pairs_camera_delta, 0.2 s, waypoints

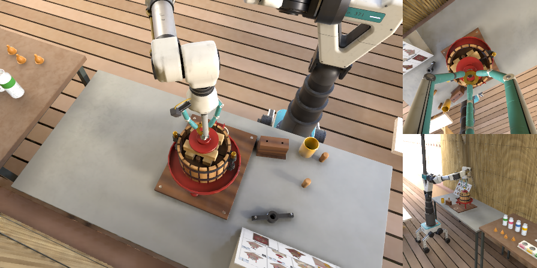R 6 -15 866, 2 48 88, -13 -87 47, 33, tips 0 -21 199, 21 13 199, -20 12 199. Base. Camera 1091, -2 -48 -88

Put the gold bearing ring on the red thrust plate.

position x=+0 y=+2 z=-1 rotation rx=-0.2 ry=-0.3 rz=+0.2 grip=-15 thumb thumb_x=+0 thumb_y=+8 thumb_z=-2 index index_x=-10 index_y=-7 index_z=-3 middle middle_x=+9 middle_y=-5 middle_z=-2 | base forward=+0 left=+0 turn_left=+0.0
